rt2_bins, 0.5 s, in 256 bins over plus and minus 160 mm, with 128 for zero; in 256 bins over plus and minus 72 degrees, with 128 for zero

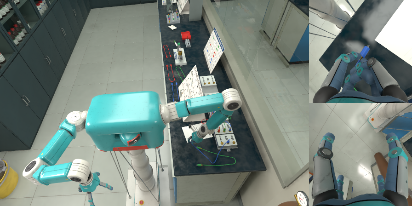R 401 -120 1290, 0 0 -100, 0 100 0, 126, tips 0 -73 123, 72 0 123, 0 72 123, -72 0 123. L -16 401 947, -12 -43 -89, -99 7 10, 0, tips 0 -17 96, 7 0 123, 0 17 68, -9 0 123. Base. Camera 731 227 2226, -67 -5 -74, 3 100 -8

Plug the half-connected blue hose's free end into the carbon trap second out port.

0 128 128 128 128 128 128 0 128 128 128 128 128 128 128 128 128 128 128 128 118 133 134 129 120 110 255 128 128 128 128 128 128 128 128 128 128 128 128 128 128 128
